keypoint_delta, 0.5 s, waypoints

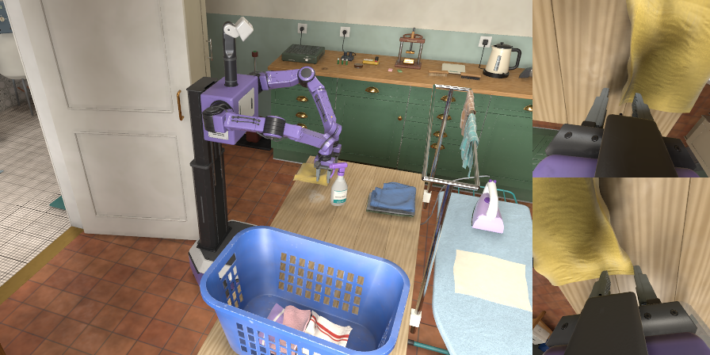R 283 1203 1914, 0 100 0, 94 0 -34, 44. L 335 1204 2058, 0 100 0, -94 0 34, 44. Base. Camera 2032, 0 53 85, 100 1 0

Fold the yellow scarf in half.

R433462530571508474565470476 L431461525571508474566469476 B500500500
